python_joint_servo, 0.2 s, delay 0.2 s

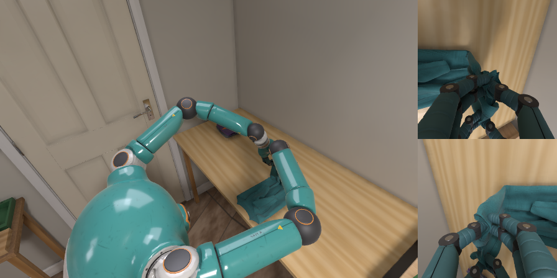R joints 107 40 -70 78 67 -74 -119, 674 -34 911, 45 10 -89, -89 -1 -46, 0, tips 0 -7 145, 12 8 145, -12 7 147. L joints 133 42 -114 79 -84 48 65, 679 58 918, 46 -8 -89, 89 1 46, 0, tips 0 7 143, 12 -4 144, -12 -5 146. Torso joints 406. Base. Camera 75 -487 1654, 36 72 -59, 85 -52 -12
right.servo_j([1.863, 0.703, -1.215, 1.358, 1.177, -1.299, -2.078])
right.gripper.move(0.000)
right.move_thumb(0.000, -0.007, 0.145)
right.move_index(0.012, 0.008, 0.145)
right.move_middle(-0.012, 0.007, 0.147)
left.servo_j([2.319, 0.733, -1.988, 1.371, -1.457, 0.842, 1.126])
left.gripper.move(0.000)
left.move_thumb(0.000, 0.007, 0.143)
left.move_index(0.012, -0.004, 0.144)
left.move_middle(-0.012, -0.005, 0.146)
torso.move(0.406)
base.move(0.000, 0.000, 0.000)

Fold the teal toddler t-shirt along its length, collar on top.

right.servo_j([1.876, 0.669, -1.230, 1.247, 1.199, -1.262, -2.146])
right.move_thumb(0.000, 0.022, 0.126)
right.move_index(0.012, -0.012, 0.134)
right.move_middle(-0.012, -0.019, 0.133)
left.servo_j([2.276, 0.690, -1.960, 1.247, -1.419, 0.857, 1.037])
left.move_thumb(0.000, -0.015, 0.129)
left.move_index(0.012, 0.011, 0.135)
left.move_middle(-0.012, 0.017, 0.133)
torso.move(0.407)
base.move(-0.019, 0.001, 0.000)
